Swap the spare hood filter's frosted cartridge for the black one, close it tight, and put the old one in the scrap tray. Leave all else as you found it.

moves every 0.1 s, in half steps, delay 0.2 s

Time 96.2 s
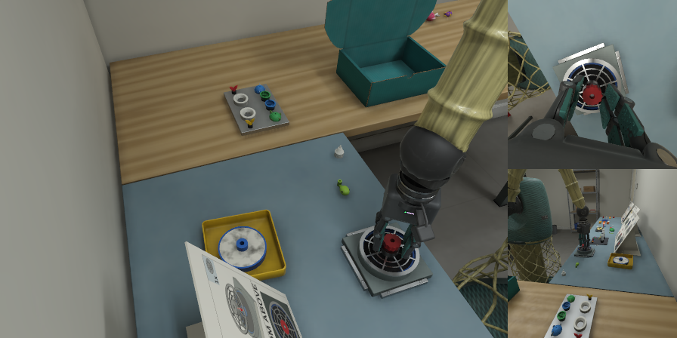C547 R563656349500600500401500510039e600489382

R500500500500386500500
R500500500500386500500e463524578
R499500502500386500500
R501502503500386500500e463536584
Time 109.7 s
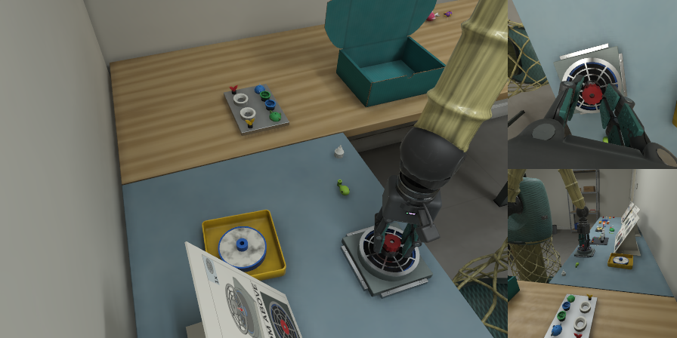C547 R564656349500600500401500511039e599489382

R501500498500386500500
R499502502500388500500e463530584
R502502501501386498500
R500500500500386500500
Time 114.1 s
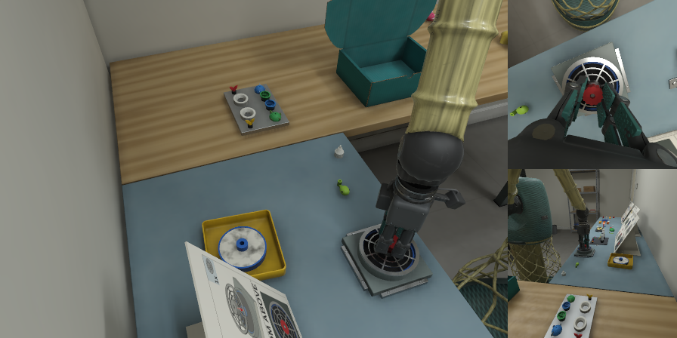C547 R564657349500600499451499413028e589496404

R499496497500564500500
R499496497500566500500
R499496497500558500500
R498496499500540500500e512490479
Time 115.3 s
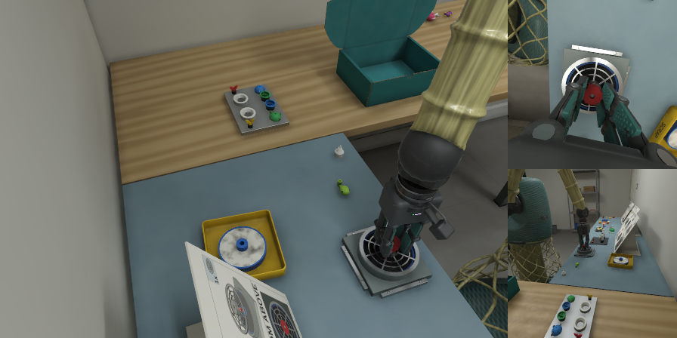C547 R564657349501600500401501487026e596490387

R499496497499524502500
R499496497500524500500e508496490
R498496499500524500500
R498496499500524500500
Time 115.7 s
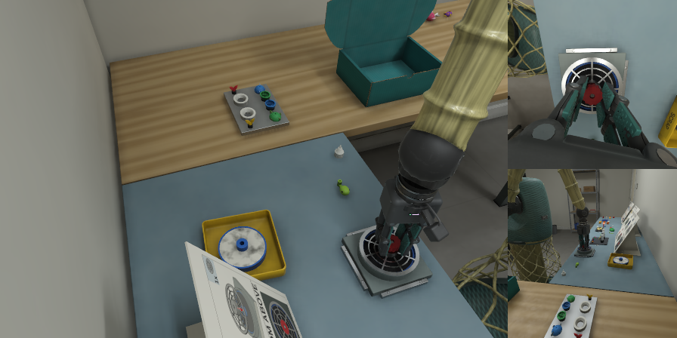C547 R564657349500600500400500501027e598490385

R499496497500526500500
R500500500500498500500
hold
hold
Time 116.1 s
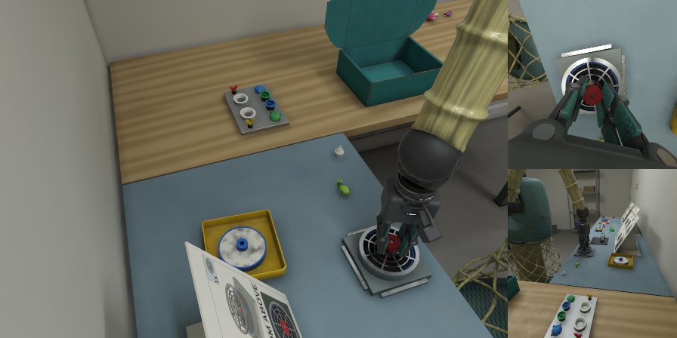C547 R564657349501600500401501517027e599490383

hold
hold
R500500500500498500518
R500500500502498501500
hold
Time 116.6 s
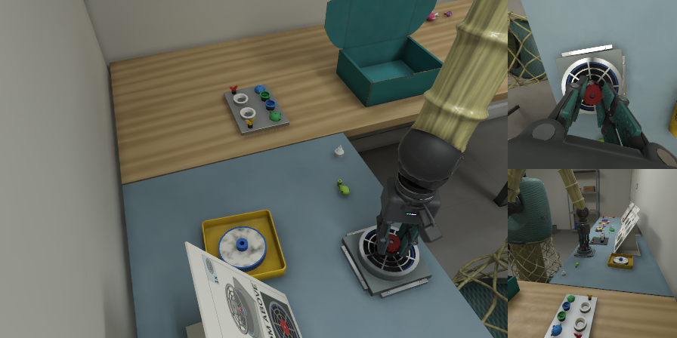C547 R564657349501600500401501513027e598490383

hold
hold
hold
hold
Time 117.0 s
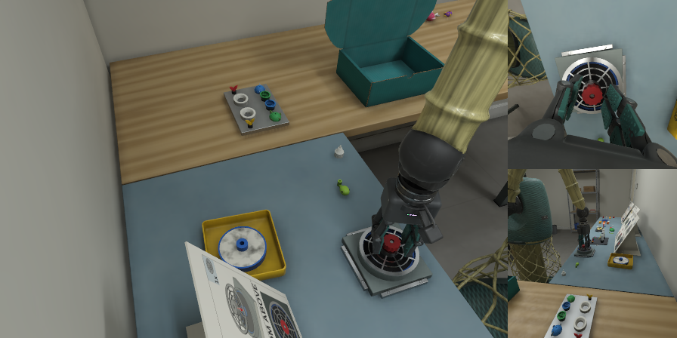C547 R564657349500600500401500512045e599490382

hold
R501474498499500502507
R503446499499500502540
R515420501500500500500e547450547
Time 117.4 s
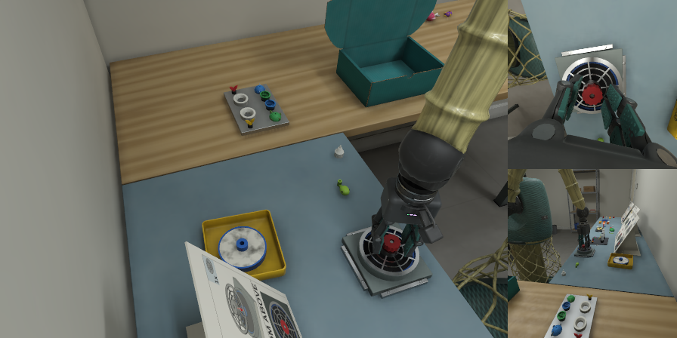C547 R564656349500600500401500512045e599490382

R525406501501500498540
R536410500501500498526
R544422501
R537444498e552466534
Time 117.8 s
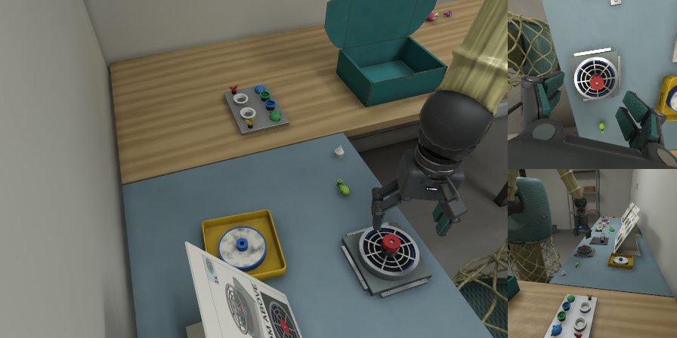C547 R569636350500600500401500512112e614476392

R525466501e530480528
R512482502e516490514
R504490499e508494507
Re501498504
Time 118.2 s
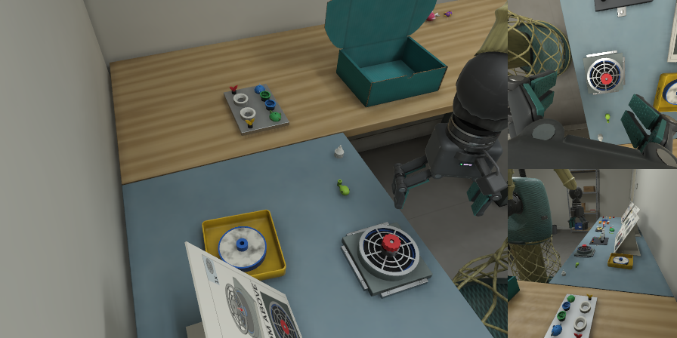C547 R574628350500600501401499512111e622471396

hold
hold
hold
hold
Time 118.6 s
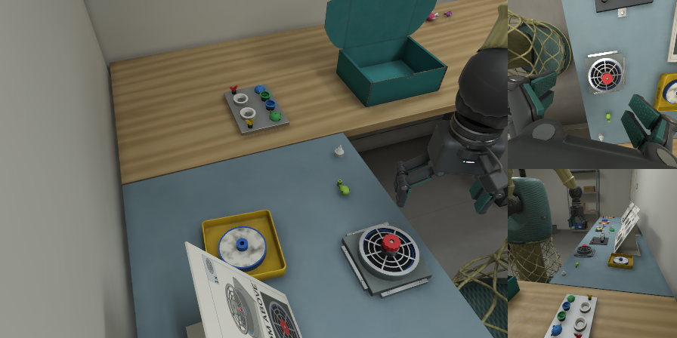C547 R575627350500600501401500512111e623470397

hold
hold
hold
R502500501
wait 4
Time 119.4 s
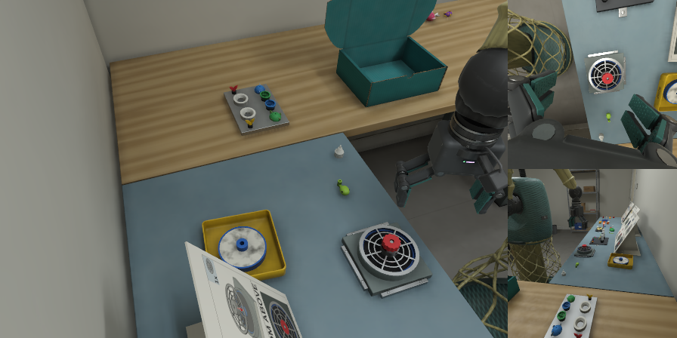C547 R575627350500600501401500512111e623470397

hold
hold
hold
hold
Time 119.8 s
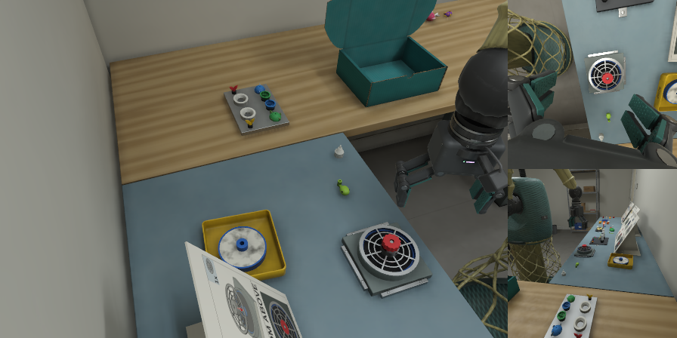C547 R575627350500600501401500512111e623470397

done
